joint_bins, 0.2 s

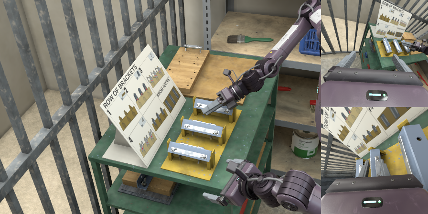R joints 40 76 -80 124 9 -27 -56, 511 -195 102, 81 33 -49, -15 -69 -71, 30. L joints -34 46 54 137 -68 8 -93, 409 283 252, 66 -55 -51, -46 -83 31, 110. Torso joints 774. Base. Camera 305 1174 1238, 21 -75 -62, -98 -20 -9

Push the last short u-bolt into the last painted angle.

137 148 139 138 107 135 142 79 128 128 128 128 128 128 128 255 128 128 128 128
